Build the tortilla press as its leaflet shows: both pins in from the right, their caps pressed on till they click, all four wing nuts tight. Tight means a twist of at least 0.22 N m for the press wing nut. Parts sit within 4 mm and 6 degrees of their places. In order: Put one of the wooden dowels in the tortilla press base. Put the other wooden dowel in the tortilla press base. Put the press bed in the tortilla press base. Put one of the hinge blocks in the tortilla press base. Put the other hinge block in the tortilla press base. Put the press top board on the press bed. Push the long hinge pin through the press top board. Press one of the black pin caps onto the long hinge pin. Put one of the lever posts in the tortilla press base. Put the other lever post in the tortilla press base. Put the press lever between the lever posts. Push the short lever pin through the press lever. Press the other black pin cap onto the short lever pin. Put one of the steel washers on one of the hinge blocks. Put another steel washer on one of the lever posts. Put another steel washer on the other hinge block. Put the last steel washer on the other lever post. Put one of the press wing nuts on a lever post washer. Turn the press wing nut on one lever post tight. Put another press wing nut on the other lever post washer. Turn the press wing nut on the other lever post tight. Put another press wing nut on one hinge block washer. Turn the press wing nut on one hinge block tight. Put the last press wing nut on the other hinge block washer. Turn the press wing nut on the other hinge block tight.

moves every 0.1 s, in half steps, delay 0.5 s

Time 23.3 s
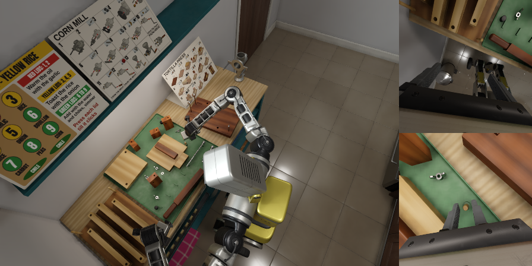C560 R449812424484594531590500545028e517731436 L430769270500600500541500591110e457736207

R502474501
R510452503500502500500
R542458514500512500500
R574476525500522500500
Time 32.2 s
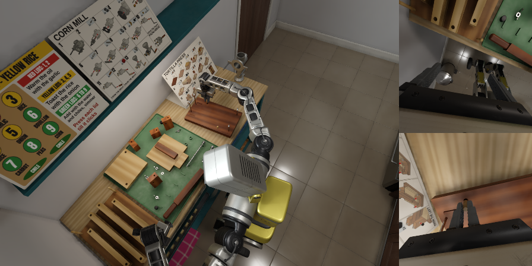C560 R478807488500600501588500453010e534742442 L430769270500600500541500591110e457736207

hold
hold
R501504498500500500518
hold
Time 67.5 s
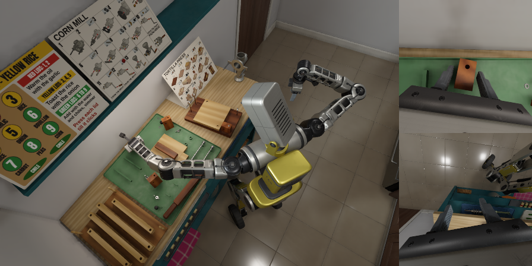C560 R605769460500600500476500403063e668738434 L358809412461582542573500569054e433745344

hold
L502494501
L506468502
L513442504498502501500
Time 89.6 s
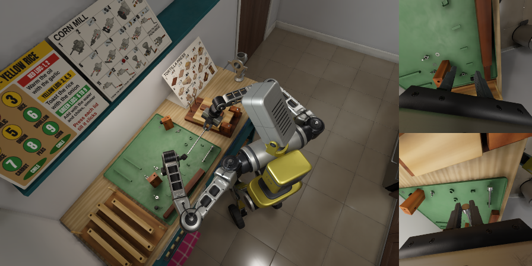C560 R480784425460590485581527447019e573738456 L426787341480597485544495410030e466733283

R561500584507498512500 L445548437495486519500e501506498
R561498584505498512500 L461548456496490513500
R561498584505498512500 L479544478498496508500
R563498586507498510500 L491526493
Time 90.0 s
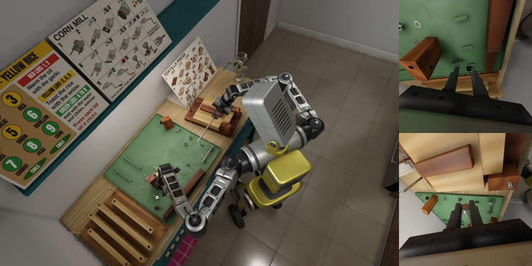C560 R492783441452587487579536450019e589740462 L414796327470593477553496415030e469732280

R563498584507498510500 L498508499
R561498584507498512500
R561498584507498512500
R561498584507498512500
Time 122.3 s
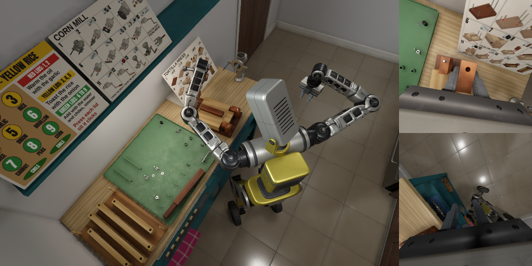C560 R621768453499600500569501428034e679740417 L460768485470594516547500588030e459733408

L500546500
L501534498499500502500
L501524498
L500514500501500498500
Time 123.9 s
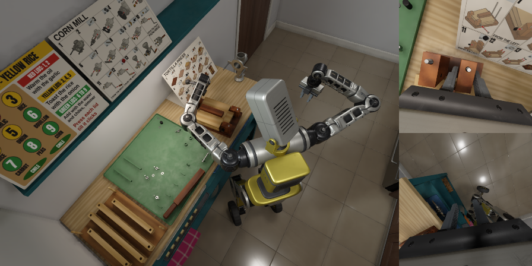C560 R621769453499600500569501428034e679740417 L460793485470594516547500588045e457744407

L498430485498508499500
L497442468494516498500
L493470452493526496500
L493496444491532495500
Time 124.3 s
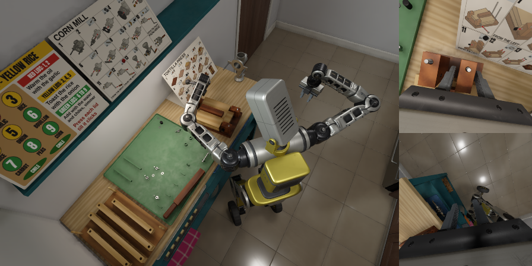C560 R621768453499600500569501428034e679740417 L460791485470594516547500588045e457743407

L493510438491536495500
L493514436491538495500
L491514435493536496500
L491514435493536494500
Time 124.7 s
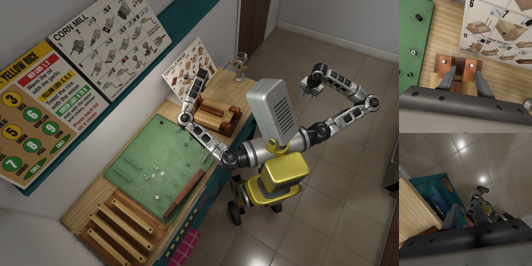C560 R622769453499600500569501428034e679740418 L460778479473595517557502582045e452737402

L491514435493536494500
L493514436493536496500
L493512436495538496500
L491512435497538495500
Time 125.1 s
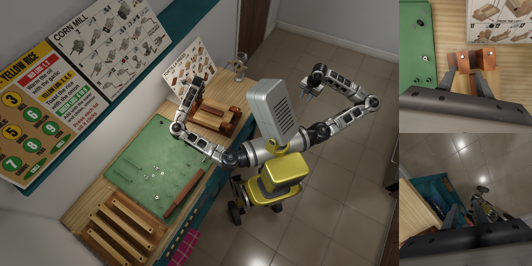C560 R621768453499600500569501428034e679740417 L458780465481597517578504562045e442739389

L491512435497536495500
L493512436497536495503
L493512436497538495500
L491514435499538496500
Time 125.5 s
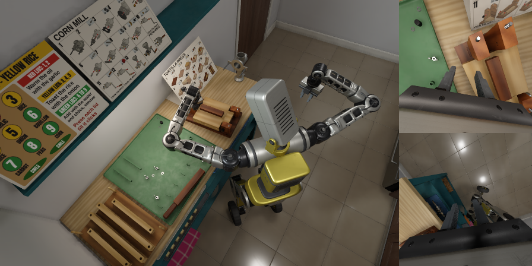C560 R622769453499600500569501428034e679740417 L456783450489598518593504537045e436742375

L491514435499536496500
L491512435499536496500
L491512435501538496500
L493512436503538497500
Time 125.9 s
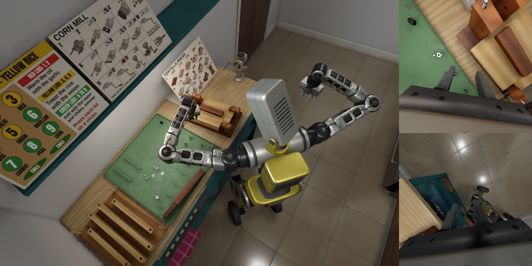C560 R622768453499600500569501428034e679740417 L454786436498598518600501509048e432743358

L493512436503538497500
L491512435503538497500
L491512435504536495500e522502429
L491512435504536495500e525504432
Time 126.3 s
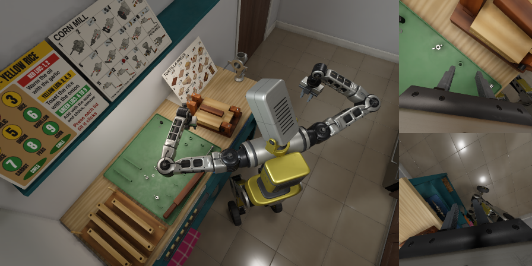C560 R622768453499600500569501428034e679740417 L452789421506598518598498480048e433744342

L491512435505538495500e529504435
L493512436507538496500e533504436
L493512436507538496500
L491512435507536498500
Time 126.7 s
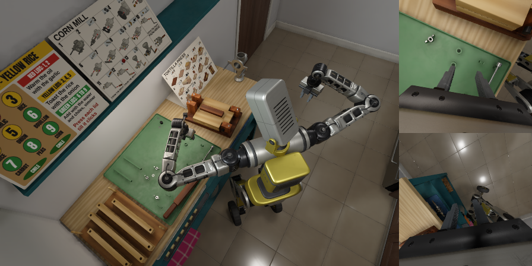C560 R622769453499600500569501428034e679740418 L451791407514597518588496453048e437743325

L493514438507536496500
L493516444507534496500
L495526459505524497500
Re500498500 L496534476502512499500e515506485
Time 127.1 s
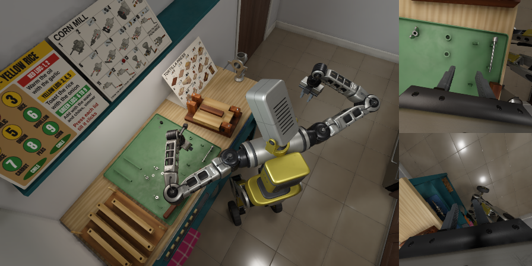C560 R621768453499600500569501428034e679740418 L449794392522596518571497430048e445744311

L497524489
L499508498
hold
hold
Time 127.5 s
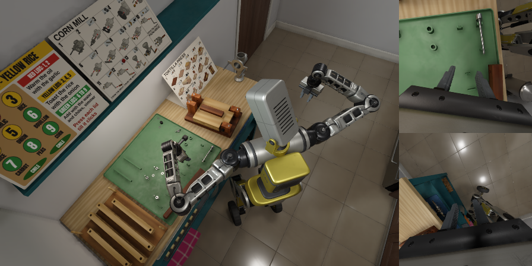C560 R622768453499600500569501428034e679740418 L448798380529594518553499415048e452744302

B500500504
B500500516
B500500533
R498500501 B500500548
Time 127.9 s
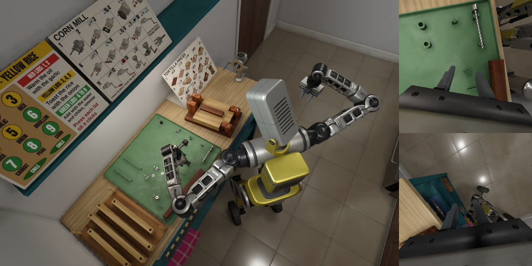C560 R621769453499600500569501428034e679740418 L447801379530594517551500414048e452745301

L499500498 B500500558
B500500564
B500500565
B500500560
B500500550
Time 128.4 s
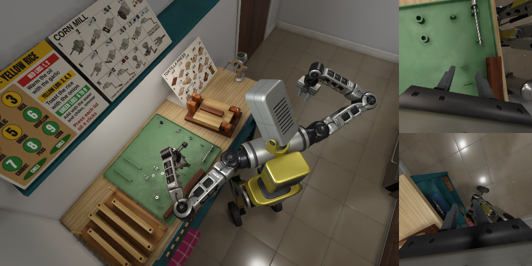C560 R615769457499600500574501433034e673740428 L446801371528594519557500418048e458745291

B500500537
B500500521
L499500502
R502500499
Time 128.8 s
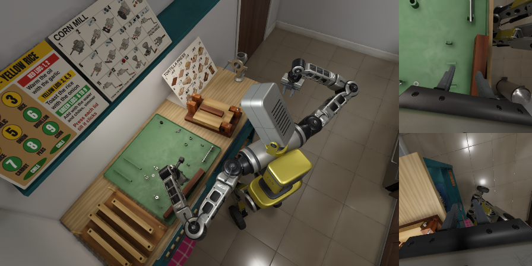C560 R594769465499600500586500448034e656740448 L445801347524594525572500431048e473745271

hold
hold
hold
L499520502
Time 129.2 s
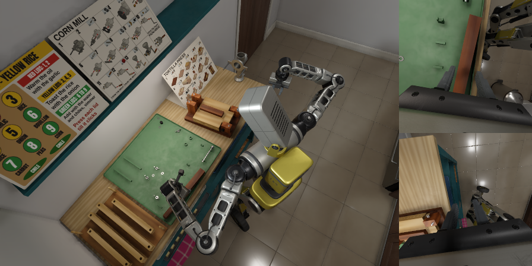C560 R583769467500600500590500457034e649740455 L446801336521594527579500438048e479745265

L499540504
L499548502
L499548502
L500538500
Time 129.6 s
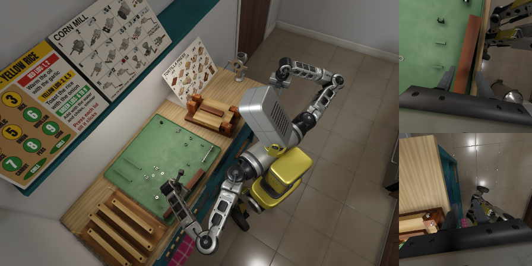C560 R583769467499600500590501457034e650740454 L446801336521594527578500438048e479745265

L500526500
L500512500
hold
hold
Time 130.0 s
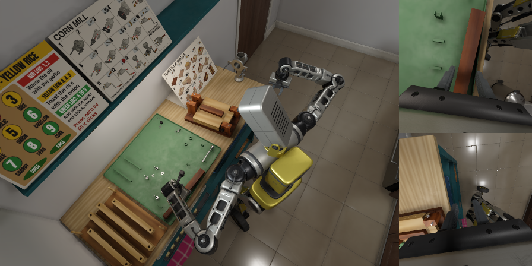C560 R583769467499600500590501457034e650740454 L446810337522594527578499438048e477744266

L500500500499500502460
L500500500499502502460
L500500500500500500464
hold
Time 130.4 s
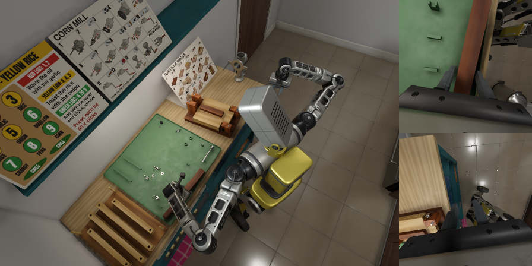C560 R583769467499600500590501457034e650740454 L446815337522594527578500438048e476744266

L500488506500498500500e502506499
L506464516498494499500e501506498
L514452539498486501500e490502506
L523456567494474500500e466498517
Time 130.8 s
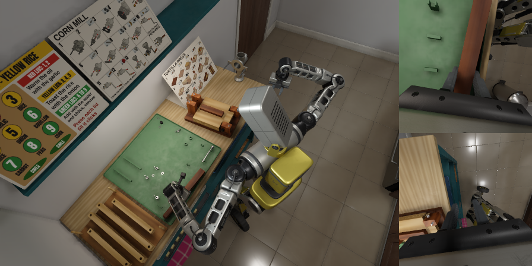C560 R583769467499600500590501457034e650740454 L446815337521594526578500438034e476744266

L528462585492466500500e450502530
L529466589494466500500
L529464589495464503500
L531464588496464501500
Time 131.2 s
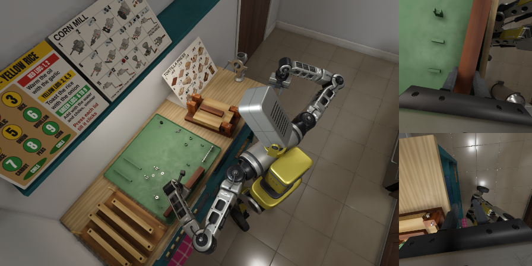C560 R583768467499600500590501457034e650740454 L447808341519595526582500443034e475745267

L531464590496464501500
L529466589496464501500
L529466589498464501500
L529464587498464501500
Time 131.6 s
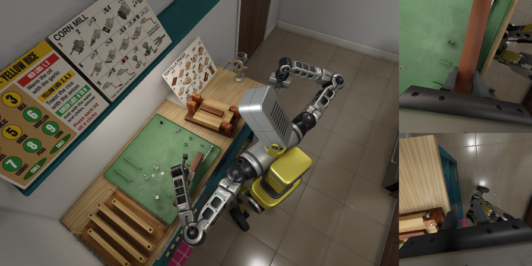C560 R583768467499600500590501457034e650740454 L454800360511596525594498466034e462745276

L531464588498462501500
L531464590499462502500e465476625
L529464589501464502500e478468621
L529464587501464502500
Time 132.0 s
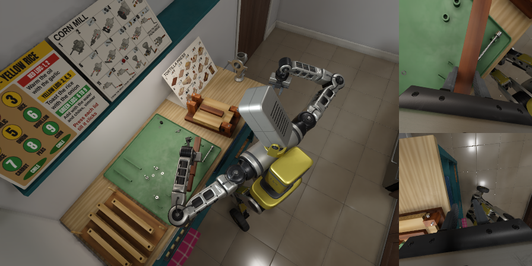C560 R583769467499600500590500457034e650740454 L460793380503597523600498493034e446744297

L531464588501464502500
L531464588501464502500
L529464587501464502500
L529464587503464503500
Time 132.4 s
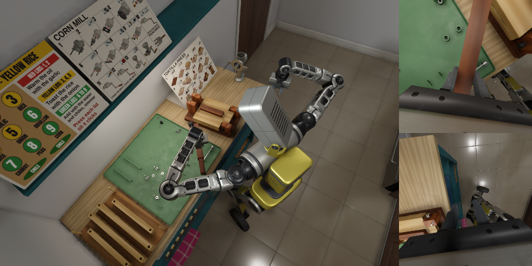C560 R583769467499600500590500457034e650740454 L467785400495597522598500522034e438739324

L529464587505466504500
L529464587505466505500
L531464588505464505500
L531464588507464504500
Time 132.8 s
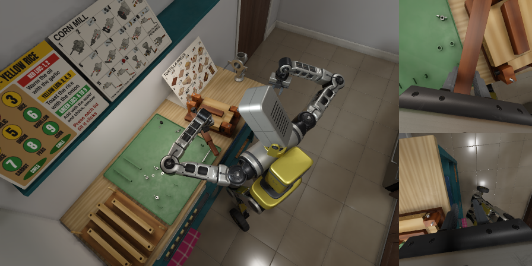C560 R583769467499600500590500457034e650740454 L474777420487597519587502549034e440733350

L528470585509466505500
L524482575509466505500
L521504564507472504500
L516534552505482504500
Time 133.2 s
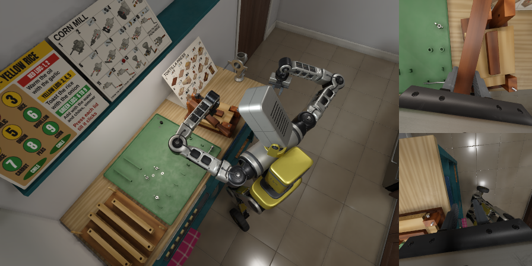C560 R583769467499600500590500457034e650740454 L480770439478596517570503571034e451727372

L510556538504490501500
L505562518502496501500
L501546504
L500520500
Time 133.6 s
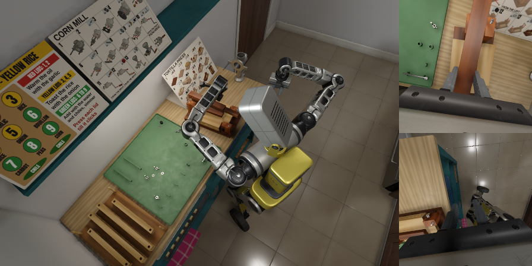C560 R583769467499600500590501457034e650740454 L486766456471594516550501587034e465724387

hold
L501500498
hold
L501500498503500497500
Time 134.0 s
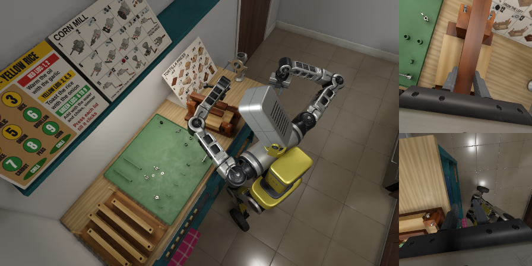C560 R583769467499600500590501457034e650740454 L488778462469594516546500589034e468730391

L501500498510500494500
L499502498515500492500
L499502498515500490500
L500504500512500493500
L500508500
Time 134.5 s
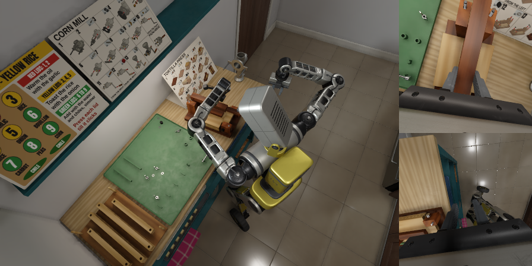C560 R583769467499600500590501457034e650740454 L488779461470594517546499589034e467730390

L501508498501500498500
L499502496
L499500498498500501500
L500502500490500506500
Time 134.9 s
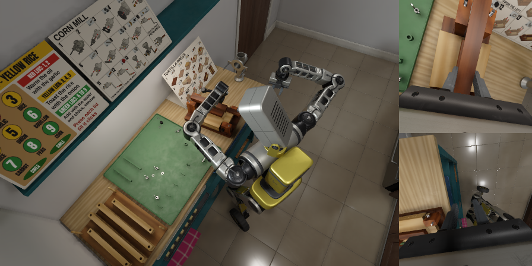C560 R583769467499600500590501457034e650740454 L488780461476593527545487588034e462732386

L502506501485500508500
L502508501485500510500
L499514502488500507500
L501524502
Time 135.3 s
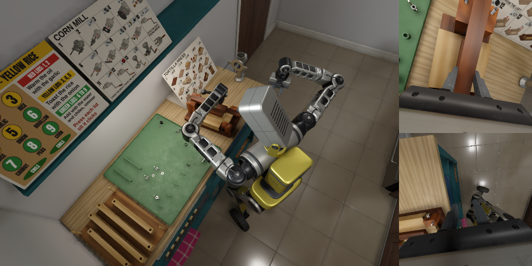C560 R583768467499600500590501457034e650740454 L488781461476593526545487588034e461733386

L500532500
L500534500
L502528501
L502522501
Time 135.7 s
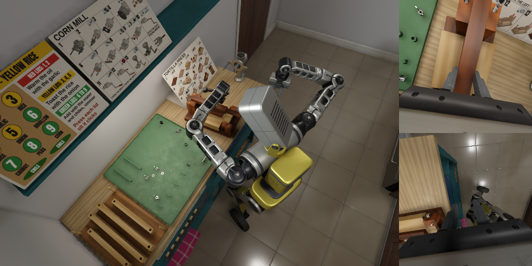C560 R583769467499600500590501457034e650740454 L488784461471594516546499589034e467732390

L500514500
hold
hold
L500504500500500500514
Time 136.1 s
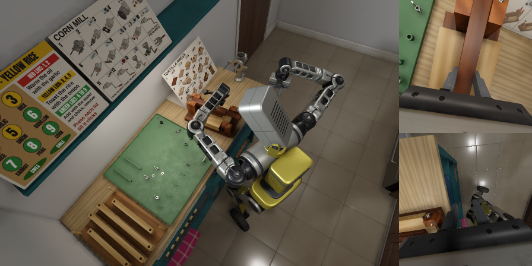C560 R583769467499600500590501457034e650740454 L488791461471594516546499589034e467736391

hold
L500504500
hold
R497500497 L501496498
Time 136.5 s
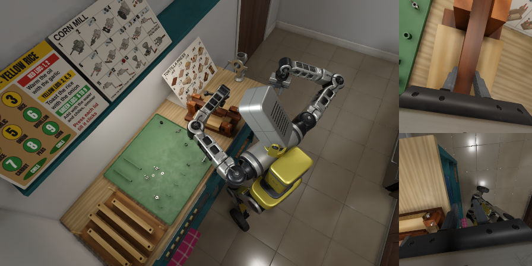C560 R583768467499600500590501457034e650740454 L488792461470594516546499589034e467737391

R475506485 L497470495
R449514467500502500500 L494446484498500499500e491464487
R430520455500504500500 L480452453497500495500
R419522448500504500500 L469470420496500493500
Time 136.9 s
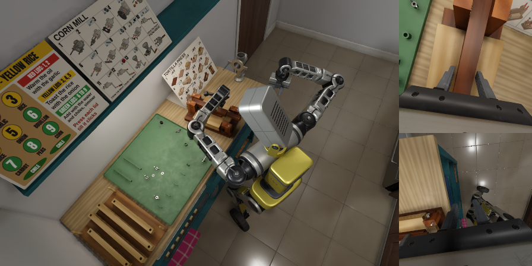C560 R583769467499600500590501457034e650740454 L488793461470594516546499589048e467737391

R414522444 L461482404494500490500
R414522444500504500500 L461484402494500490500
R416522445e403486535 L461484402494500490500
R416522445499504502500 L461484402494500490500
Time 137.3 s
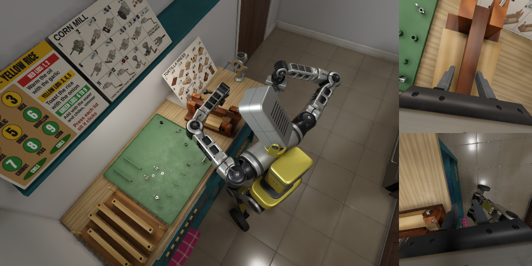C560 R576771462499600500590501456034e646739458 L487785458471594515546500589048e466733390

R416522445499504502500 L461484402494500490500
R413522446 L461484402492500492500
R415522447500504500500 L461484402492500492500
R416522445 L463484402494500490500
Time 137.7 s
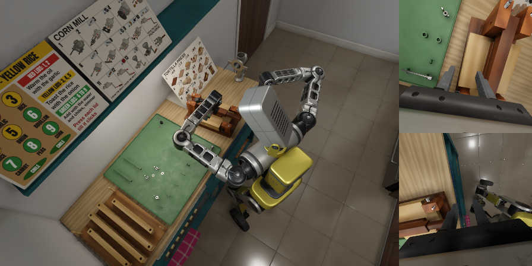C560 R557776450500600500588500453034e627737468 L479781438478597513546499589048e451731374

R416522445499504502500 L461484402494500490500
R416524445e398498477 L461484402493500490500e496506397
R415524447500502500500 L461484402493500490500e503508395
R413522446500504500500 L461484402494500490500e511514395
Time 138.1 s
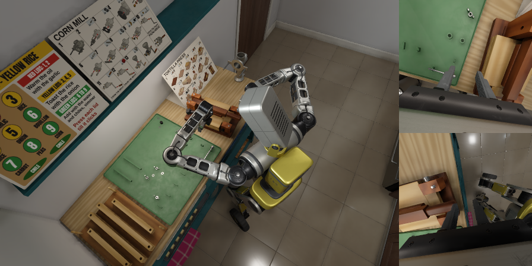C560 R535781436500600500587500450034e597736472 L469777414485599508546499589048e440732348

R414522444 L461484402494500490500
R415522447499504502500 L464484407494500492500
R415524447 L470486421496500493500
R419530450499504502500 L475488441495500495500
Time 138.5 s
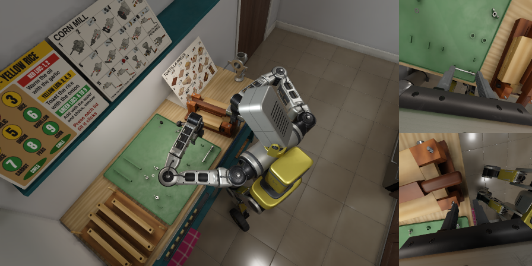C560 R516787424501600500586500448034e573736467 L461773392493600504546499589048e438734324

R431546458 L486494467
R447562468
R469566483 L500500500
R488558497
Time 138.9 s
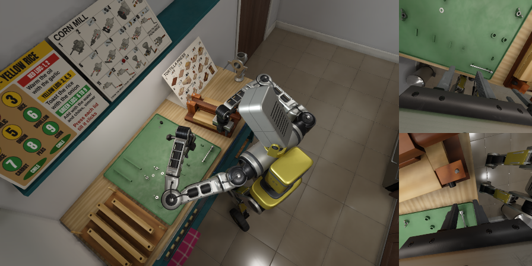C560 R497792412501600500584499446034e554738456 L453770372499600502546499589048e443738304

R498534501
hold
hold
R499500502
